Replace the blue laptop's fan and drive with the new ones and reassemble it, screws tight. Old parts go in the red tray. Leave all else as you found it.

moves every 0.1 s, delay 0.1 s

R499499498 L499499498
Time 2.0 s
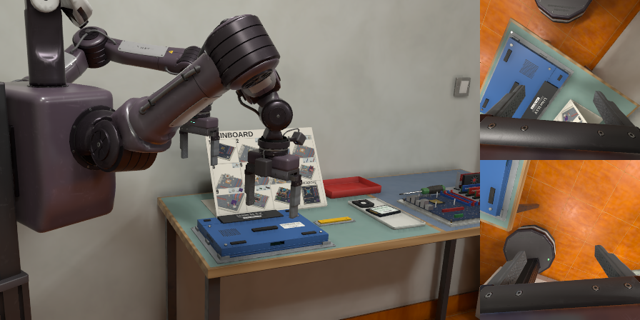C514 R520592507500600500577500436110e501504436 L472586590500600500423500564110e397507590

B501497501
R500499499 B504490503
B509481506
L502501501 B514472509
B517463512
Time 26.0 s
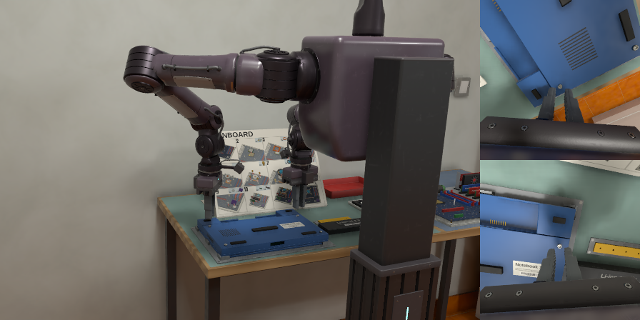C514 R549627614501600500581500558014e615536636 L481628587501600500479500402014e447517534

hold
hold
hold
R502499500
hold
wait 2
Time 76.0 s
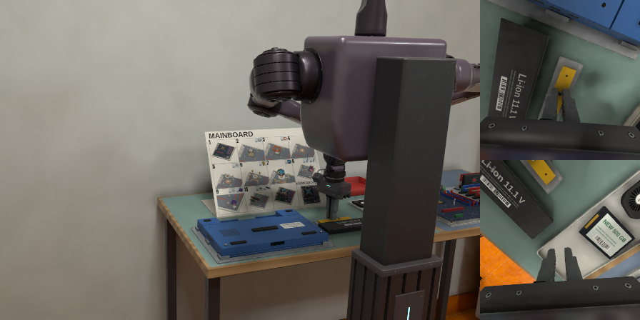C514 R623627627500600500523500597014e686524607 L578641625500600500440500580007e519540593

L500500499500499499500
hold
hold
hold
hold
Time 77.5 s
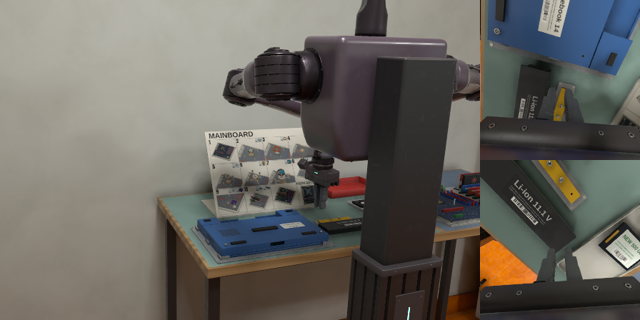C514 R609626617500600500523500597014e678526616 L564628613500600500447500585014e501532592

R457499469e453514533 L460501467499508500500
R457499469e448514531 L461500467499508500500
R457499469e439510528 L460499468500508500500
R456499469e431504525 L460499468500508500500
R456499469e426498518 L460500467500508501500
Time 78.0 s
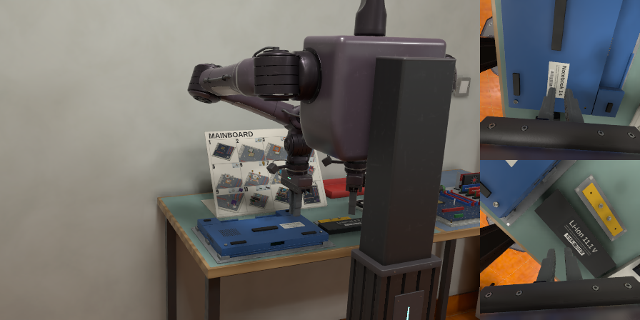C514 R586626599500600500523500597014e649533633 L542628595501600500461500592014e479529581

R457500469e426493511 L460500467500507501500
R459500470e431494502 L460499468500507500500
R463499474e444501495 L460500468499508500500
R475501481 L461500468499508500500
R487504488 L462500468500508500500
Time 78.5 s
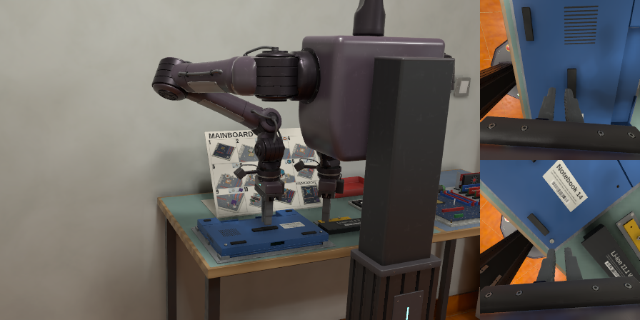C514 R564627583500600500523500597014e611532636 L520628576500600500475500597014e459525562

R495503495 L462499469500508500500e471499433
L463499470500508501500e477505425
L463500470500507501500e486502424
L466500472500507500500e496499428
L476499480500505500500e501500445
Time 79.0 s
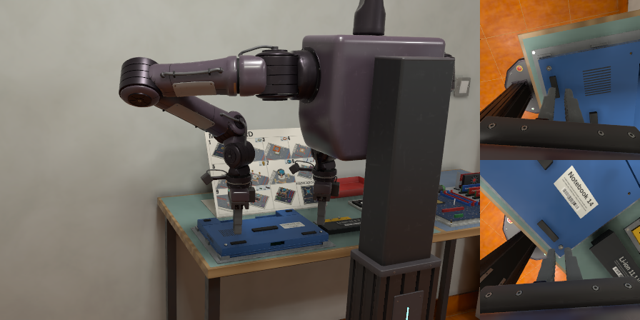C514 R562628581500600500523500597014e606533634 L500628558500600500489500599014e446524523

L485499487500503501500
L493500493
hold
L501499500
hold
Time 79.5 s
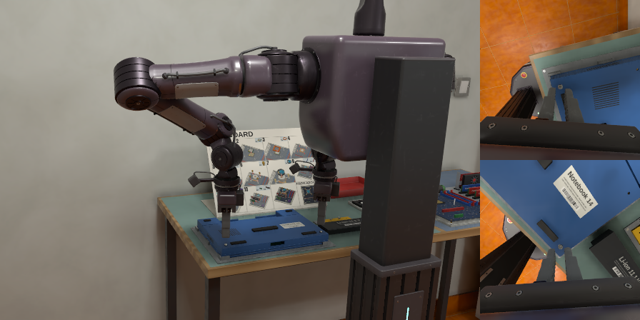C514 R562628581500600500523500597014e606533634 L494628553500600500493500600014e448524506

L501499499500500500500
hold
R502500499
R503500500
hold
hold
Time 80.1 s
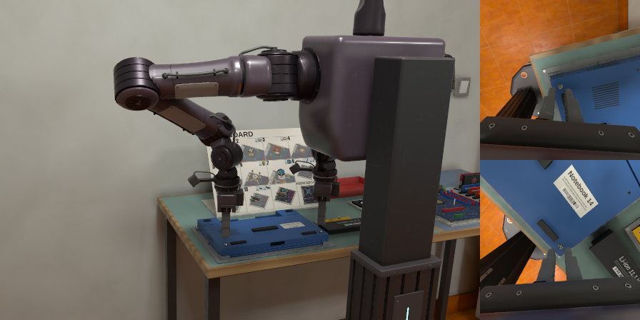C514 R562628581500600500523500597014e606534634 L494628553500600500493500600014e448524506

hold
R501506499 L500506499
R502513499 L500513499
R502514499 L500515499
R503512499 L500512500
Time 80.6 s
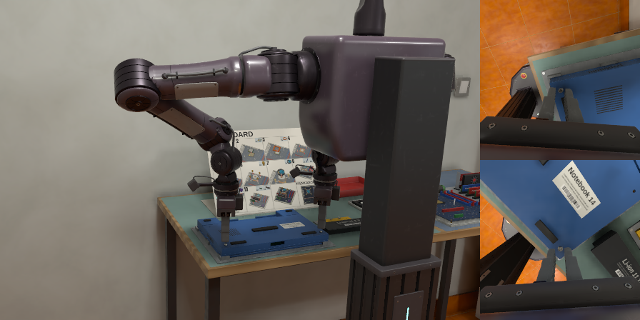C514 R563631581500600500523500597014e606535634 L493632553500600500493500600014e448524507

R502508499 L501508500
R501505499 L502504499
R501503500 L501503499
R501503500 L501503499
hold
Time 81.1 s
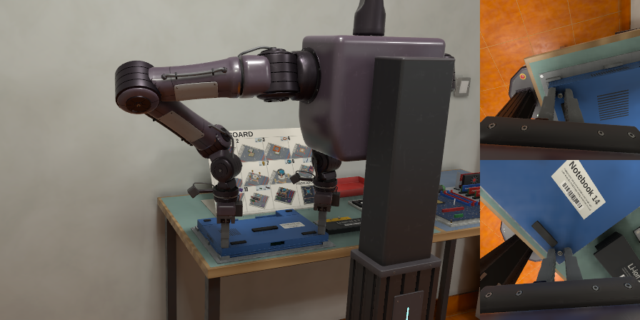C514 R563635581500600500523500597014e607538633 L493635553500600500494500600014e447526509

hold
R501502499500500500486 L501502500500500500486
hold
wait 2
R501502499
hold
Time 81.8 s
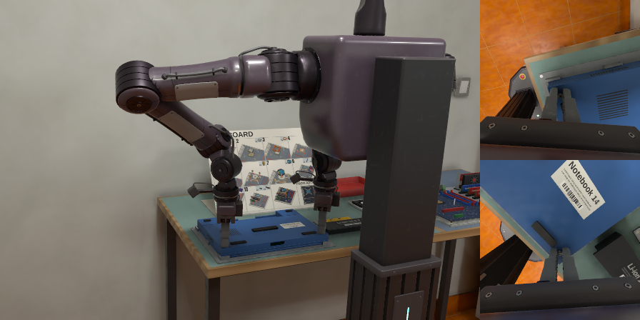C514 R563635581500600500523500597008e607538633 L493635553500600500494500600008e447526509

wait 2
R501500499 L501501499
R501499499500497500500 L501499499500497500500
R501499500500480500500 L501499499500480500500
R501499500500462500500e492487501 L501499498500462500500
R501499500500455500500 L501499498500454500500
R501499500500454500500 L501499498500454500500
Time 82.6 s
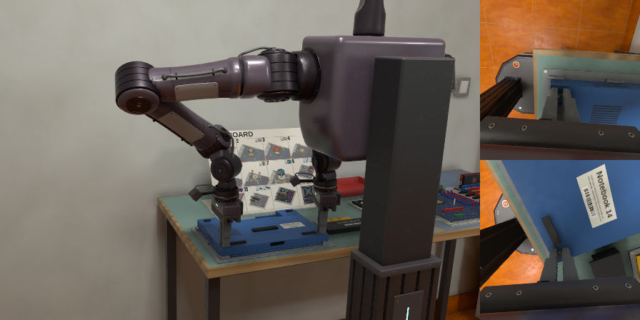C514 R563635581500600500476500597008e604534634 L493635553500600500448500585008e447526508

R501499500500453500500e489485499 L501499498500454500500
R501499499500456500510 L501499498500456500510
R501499499500474500506 L500499499500473500506
L500499499
hold
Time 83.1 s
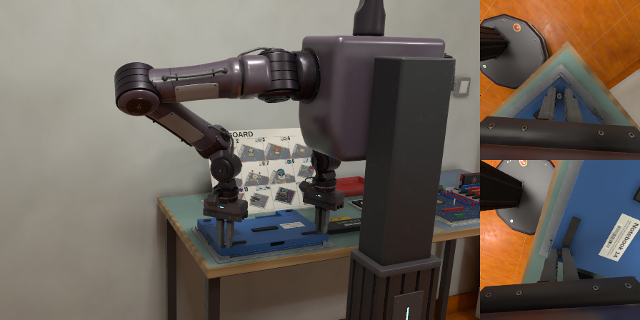C514 R563635582500600500426500567008e600529633 L493635553500600500409500542017e448526507

R501499500500504501500 L501499499500504500500
R501500500501522500500 L501499500500523500500e499497505
R501500499500542500500e507511500 L501499501500543500500
R501500499500550500500 L501499501500550500500
R502500499500552500500 L501500500500551500500
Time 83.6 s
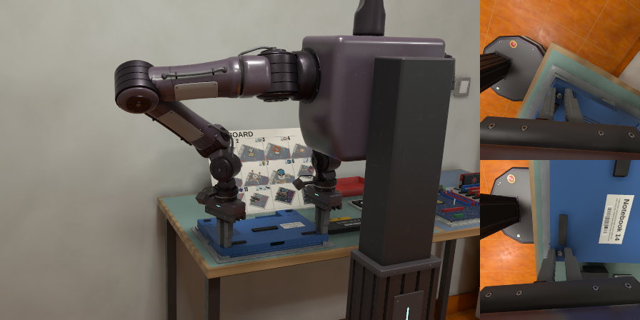C514 R563635581500600500461500592014e602531634 L493635553501600500436501577014e447525508

R501500498500552500500e509515499 L501500500500552501500
R501499498500548500487 L501499500500549501486
R501499500501531500500 L501499500500531500500
R501500500501508500500 L501499500500507500500
R500500499500479501500 L501500499500479500500
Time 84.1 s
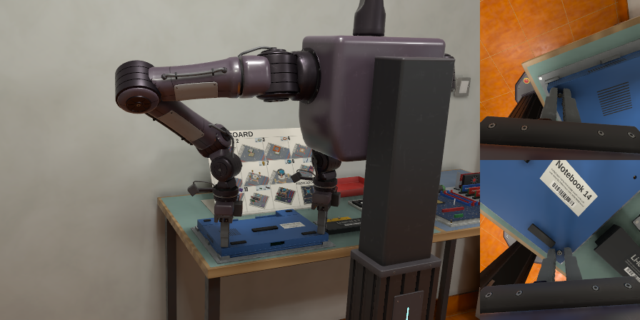C514 R563635581500600500536500593014e607539633 L493635553500600499506501600008e447526509

R501500500500457500500e492486502 L501500498501457500500
R501500500500449500500 L501500498500449500500
R501500500500447500500 L501500499500447500500
R501500500500447500500e488482500 L501500499500447500500
R501500500500451500510 L501500499500451500510
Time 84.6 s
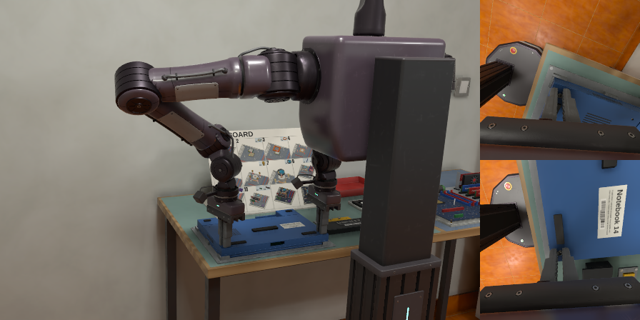C514 R563635581500600500454500589007e603533634 L493635553500600500430500572007e448526508

R501500500500470500507 L501500500500470500506
hold
hold
R501500499500504500500 L501499499500504500500
R501500499500523500500 L501499499500523500500e499497503
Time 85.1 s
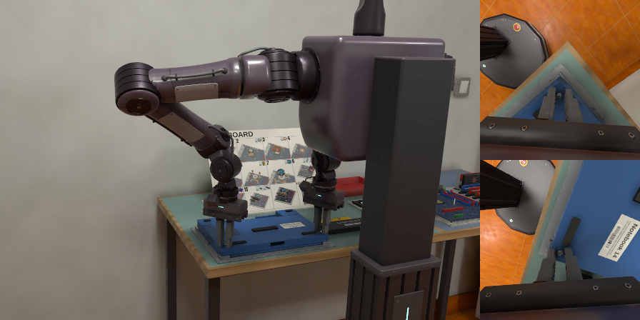C514 R563635582500600500426500567014e600528633 L493635553500600500410500543013e448526508

R502499499500542500500 L501499500500542500500
R502499499500550500500 L501499500500550501500
R501500499500552500500e509515499 L501499500500552501500
R501500499501552500500 L501499500500552500500
R501499498501548500486 L501500500500549500486
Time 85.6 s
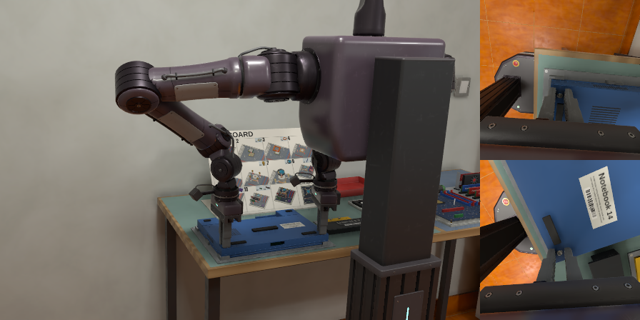C514 R563635581500600500500500600014e605535634 L493635553500600500470500596013e447526509

R501499499500530500500 L501500500500530500500
R501500500500508500500 L501499500500507500500
R501500500500480501500e496491501 L501499499500480500500
R501500500500457501500 L501499498500458500500
R501499500500448500500 L501499498500448500500
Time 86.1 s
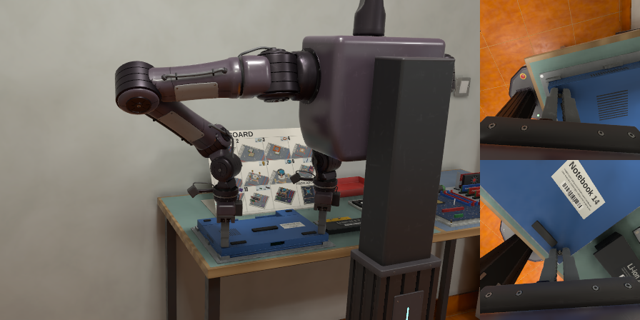C514 R563635581500600500513500599008e606538633 L493635553500600500484500599007e447526509

R501499500500447500500e489484501 L501499499500447500500e501498502
R501499500500448500500 L501499499500447500500
R501499500500451500507 L501499499500451500510
R501499499500470500500 L501499500500470501507
hold
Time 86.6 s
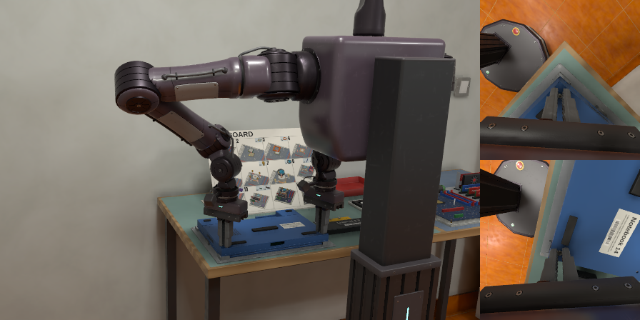C514 R563635582500600500428500569007e601530634 L494635553501600500411501545007e448526508

hold
R501499499500504500500 L500500499500504500500
R501500500500522500500e503504500 L501500499500523500500
R501500500500542500500 L501499500500542500500
R502500499500551500500 L501499500500551500500
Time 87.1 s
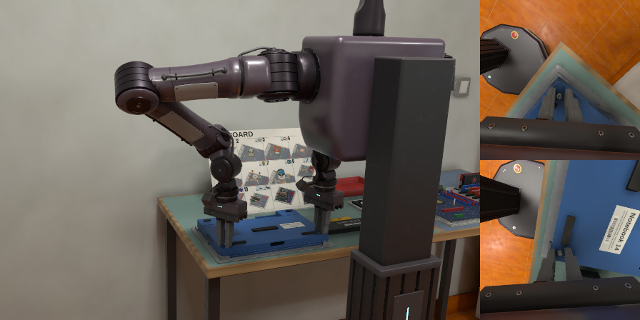C514 R563635582500600500443500582014e601530634 L493635553500600500422500562014e447526508

R502500498500552500500e509515499 L501500500500552500500
R501500499501552500500 L501500500500552500500
R500499499501548500486 L501499500500548500486
R501500499500531500500 L501499500500530500500
R502500499500508500500 L501499500501508500500
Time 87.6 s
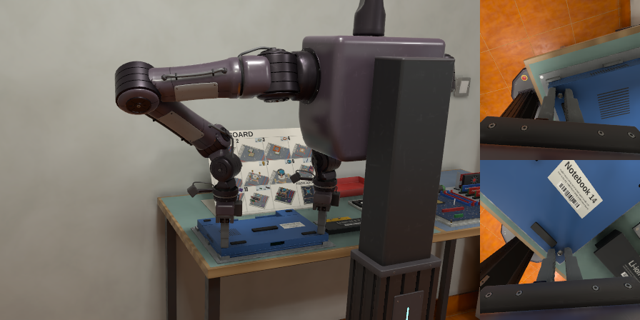C514 R563635581500600500532500595014e607538633 L493635553500600499503501600014e447526509

R501499500500479500500e496492501 L501499499501480500500e500498501
R501499500500457500500 L501499498500457500500
R501499500500449500500e490483502 L501499498500448500500
R501499500500447500500 L501499499500447500500
R500499500500447500500 L502499499500447500500
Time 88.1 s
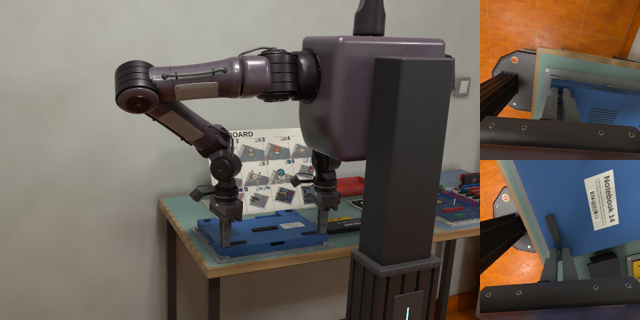C514 R563635581500600500474500596007e604535634 L493635553500600500446500584007e447526508

R500499500500451501510e490484499 L501499499500451500510
R501499499500470501507 L501499500500471500507
R501499499
hold
R501500500 L501500499
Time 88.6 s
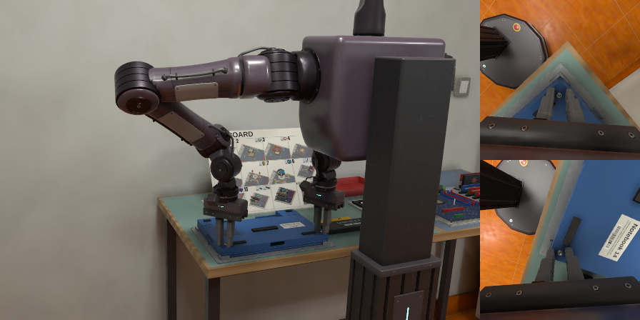C514 R563635581500600500425500567017e600528633 L493635553500600500409500542015e448526508

hold
hold
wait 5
L503499500
hold
hold
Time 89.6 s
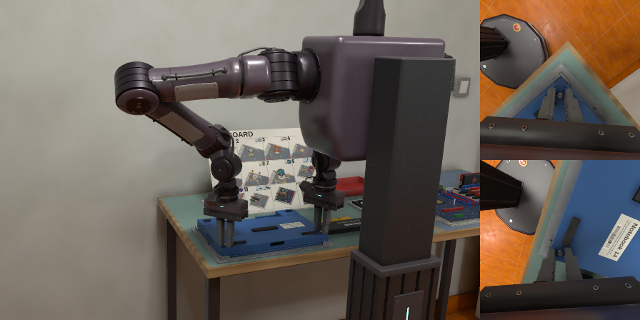C514 R563635582500600500426500567014e601529633 L494635553500600500410500543014e448526508

L501500500
hold
R501500499500504500500 L501499500500503500500
R501500499500522500500 L501499500500522500500
R501499499500541500500 L501499500500542500500
R502499499500550500500e510514500 L501499499500550500500
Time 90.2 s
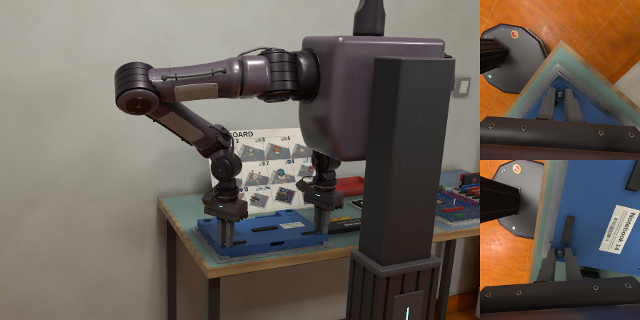C514 R563635581500600500452500588014e603532634 L494635553501600500428500570014e447526509

R502500499500552500500 L501499500500551501500
R501500499500552500500 L501500500500552501500e499499507
R501500499500548500486 L501500500500549500486
R501500499500531500500 L500499500500530500500
L501499499500511500500
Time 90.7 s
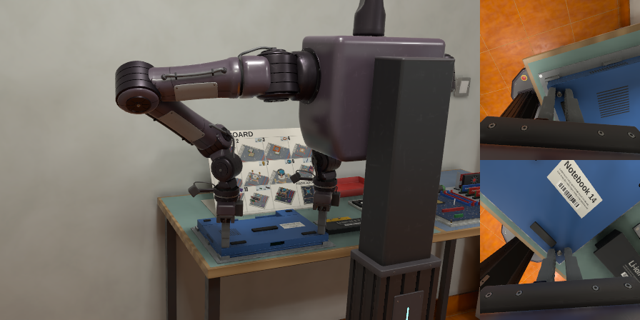C514 R563635581500600500532500595014e607539633 L494635554500600500503500600014e447526510

R501499499501502500500
hold
hold
hold
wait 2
R501499500500477500500e495490502 L501500499500477500500
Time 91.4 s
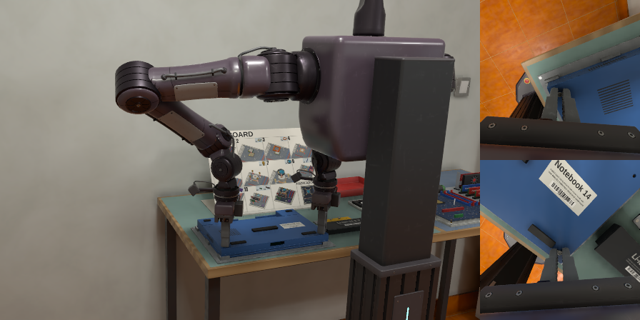C514 R563635581500600500537499593007e607540633 L494635553500600500508500600007e447526510

R501499500500455500500 L501500499500455500500
R501499500500448500500 L501500499500448500500
R501500500500447500500e490484501 L501500499500447500500
R501500500500447500500 L501500499500447500500
R500500500500451500510e490484500 L501500499500451500510e500499503
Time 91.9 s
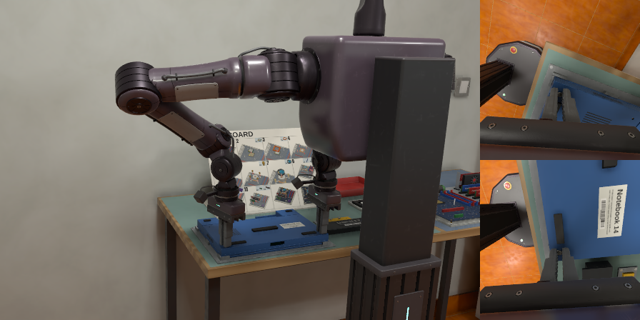C514 R563635582500600500454500589007e603533634 L494635553500600500430500572007e447526509

R501500499500470500507 L501500499500470500507
R501500499
hold
R501500499500505500500 L502499499500505500500
R501500499500523500500 L502499500500523501500
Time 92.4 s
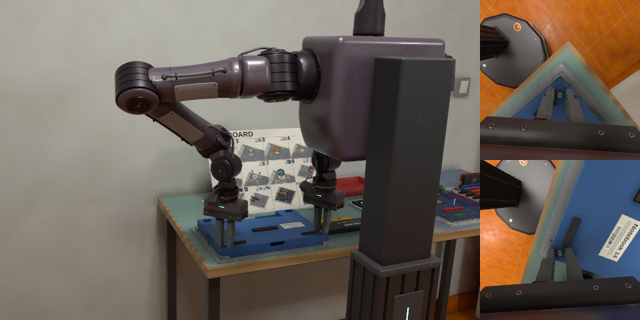C514 R563635581500600500426500567014e600529633 L494635553501600500409501542015e447526509

R502499499500542500500e510511502 L501499500500542501500
R502499499500550500500 L500499500500550500500
R501500499500552500500 L500499500500552500500
R501500499500552500500e510515499 L501500500500552500500
R501500499500548500486 L501499500500548500486
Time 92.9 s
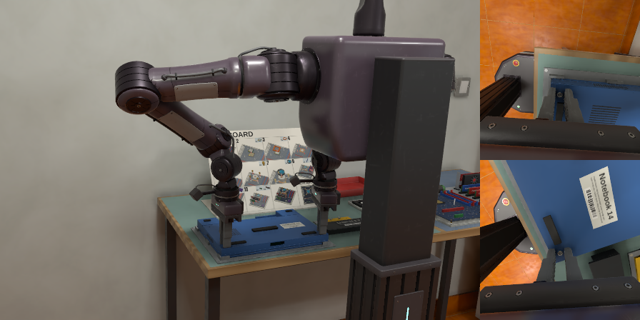C514 R563635581500600500500500600014e605536634 L494635553500600500471500596014e447526509

R501500499500530500500 L501499500500530500500
R501500499501508500500 L501499500500508500500
R501499500501480501500 L501500499500480500500
R501499500500457500500e493485502 L501500498500457500500e499500500
R501499500500449500500 L501500499500448500500
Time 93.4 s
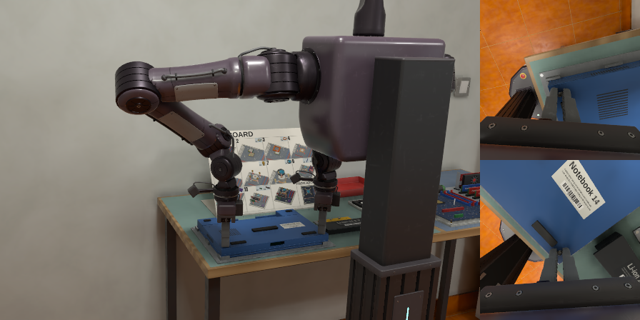C514 R563635581500600500514500599008e607539633 L494635553500600499484501599008e447526509

R501499500500447500500 L501500499500447500500
R501499500500447500500e488482500 L502500499500447501500
R501499500500451500510 L502500499500451501510
R501499499500470500506 L502500499500471500507
R501499499
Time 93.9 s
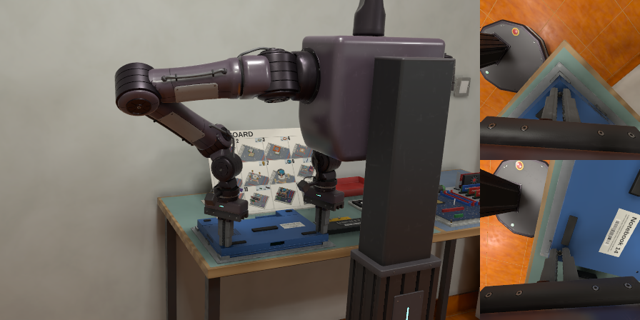C514 R563635582500600500428500569008e601529634 L494635553500600500411500545008e447527509

hold
R501499500500504500500 L501499499500504500500
R501500500500523500500 L501499500500522500500e498497503
R501500499500542500500 L500499500501542500500
R502500499500550500500e509515499 L500499501501550500500
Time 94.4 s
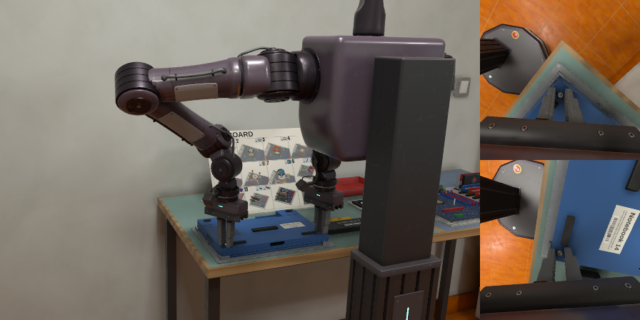C514 R563635581500600500444500583014e602530634 L494635553500600500422501562014e447526509

R502500499501552500500 L501499499500552500500
R501500499501552500500 L501499500500552501500
R501499499500548500486e508513499 L501500500500548501486e499498506
R501499499500530500500 L501500500500531500500
R501500499500508500500 L501499500500508500500
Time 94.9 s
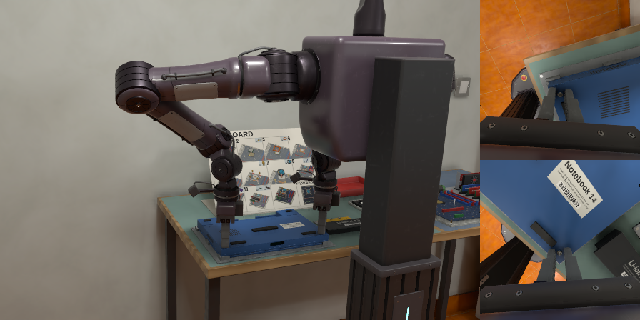C514 R563635581500600500532500595014e607539633 L494635553500600500503500600014e447526510

R501500499500480500500 L501499499500479500500
R501500500500457500500e493487502 L501499498500457500500
R501500500500448500500 L501500499500449500500
R501500500500447500500e490484501 L501500499500447500500
R501500500500447500500 L502500499500447500500
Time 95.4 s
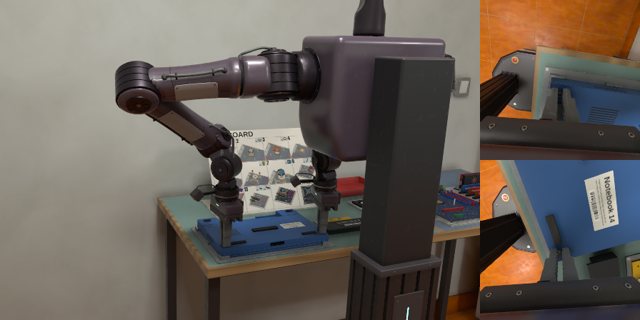C514 R563635581500600500473500596007e604535634 L494635553500600500446500584007e447526509

R501500500500451500510 L502500499500451500510
R501500499500471500507e493490500 L502500499500470500507
R501500499
L501500499
R501500499500504500500 L501499499500505500500
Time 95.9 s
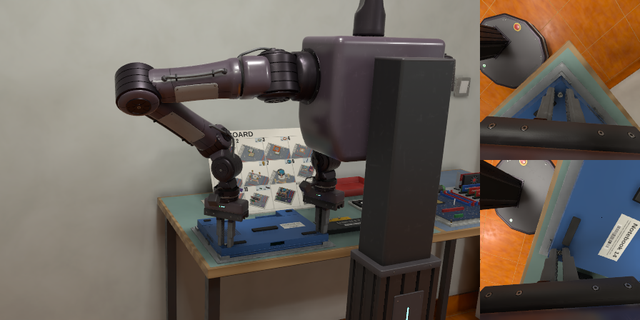C514 R563635582500600500426500567009e600529633 L494635553500600500409500542017e447527509

R501500499500522500500 L501499500500523500500
R501499499500542501500 L501499500500542500500e498497503
R502500499500551501500 L501499500500550500500
R502500499500552500500e509514499 L501499501500552500500
R501500499500552500500 L501500500500552500500
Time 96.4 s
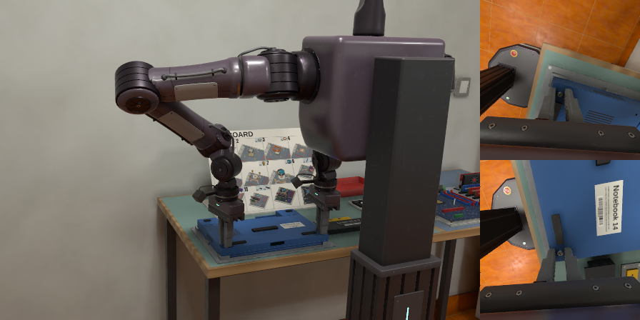C514 R563635581500600500480500598014e604534634 L494635553500600500452501588014e447526509

R500499499500548500486 L500500500501548500486
R501499499500531500500 L500499499501530500500
R501500499500508500500 L501499499500508501500
R501500500500479500500e495492501 L502499499500480501500
R501500500500457500500 L501499499500457500500
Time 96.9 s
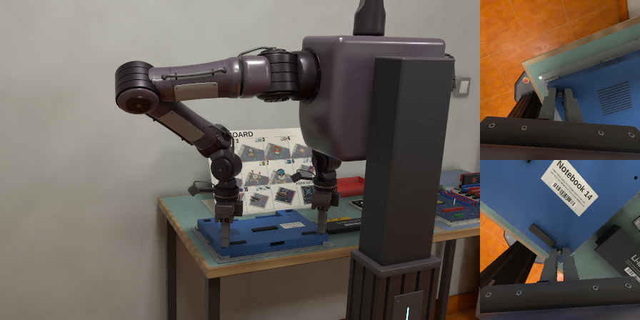C514 R563635581500600500531500595008e608540633 L494635553500600500501500600008e447526509

R501500500500449500500 L501499499500448500500
R501500500500447500500e489483501 L501500499500447500500e499499502
R501500500500447500500 L501500499500447500500
R501500500500451500510 L502500499500451500510
R501500500500470500507 L502500499500471500507
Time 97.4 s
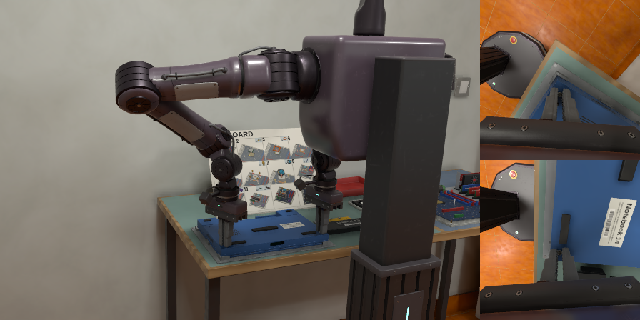C514 R563635582500600500438500579007e602531634 L494635553500600500417500556007e447526509

R501500499 L501500499500491500500
hold
R501500500500504501500 L501500499500504500500
R501499500500522501500e504503500 L501499499500523500500
R502499499500542500500 L501499500500542500500
